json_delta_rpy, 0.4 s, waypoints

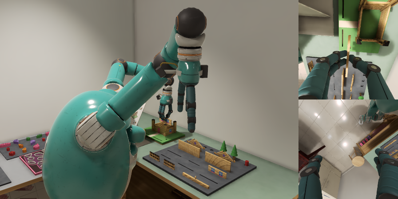R 307 -437 525, 0 0 -100, 0 100 0, 126, tips 0 -75 146, 12 74 147, -12 74 147. L 315 571 153, -5 -4 -100, 77 64 -7, 0, tips 0 8 145, 12 -9 147, -12 -9 147. Base. Camera 200 -1184 789, 1 96 -28, 100 -1 0

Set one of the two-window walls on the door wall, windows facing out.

{"right": {"position": {"x": -0.8, "y": -0.3, "z": -0.4}, "rotation": {"roll": -0.1, "pitch": 0.2, "yaw": 0.0}}, "left": {"position": {"x": -31.3, "y": 82.3, "z": -2.0}, "rotation": {"roll": 0.8, "pitch": -0.8, "yaw": -0.7}, "thumb": {"thumb_x": 0.0, "thumb_y": -13.1, "thumb_z": -6.1}, "index": {"index_x": 0.0, "index_y": 10.4, "index_z": -4.0}, "middle": {"middle_x": 0.0, "middle_y": 8.4, "middle_z": -3.5}}, "base": {"forward": 0.1, "left": 0.0, "turn_left": 0.0}}
